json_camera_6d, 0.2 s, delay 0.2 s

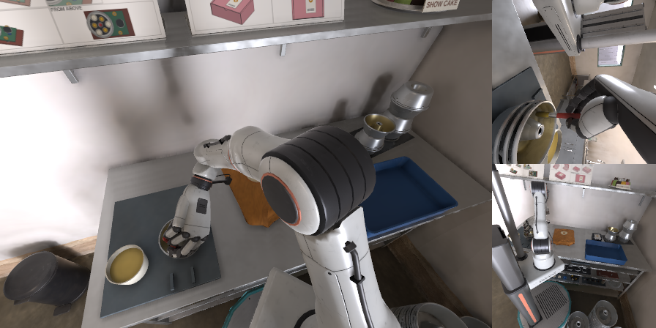R -214 243 609, -67 67 32, 35 66 -66, 7, tips 20 51 176, 34 79 178, 9 79 179, -15 61 79, -32 59 72. Base. Head 26 50. Camera 1645, 0 -64 -77
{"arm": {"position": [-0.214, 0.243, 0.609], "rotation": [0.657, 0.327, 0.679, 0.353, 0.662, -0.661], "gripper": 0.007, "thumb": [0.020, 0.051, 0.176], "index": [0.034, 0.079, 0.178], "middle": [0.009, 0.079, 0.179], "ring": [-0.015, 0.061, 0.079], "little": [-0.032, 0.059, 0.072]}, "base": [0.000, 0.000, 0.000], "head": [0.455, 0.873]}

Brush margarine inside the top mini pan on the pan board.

{"arm": {"position": [-0.192, 0.240, 0.611], "rotation": [0.660, 0.326, 0.677, 0.360, 0.653, -0.666], "gripper": 0.000, "thumb": [0.024, 0.075, 0.167], "index": [0.031, 0.066, 0.173], "middle": [0.008, 0.068, 0.174], "ring": [-0.015, 0.062, 0.078], "little": [-0.030, 0.059, 0.072]}, "base": [0.000, 0.000, 0.000], "head": [0.455, 0.873]}
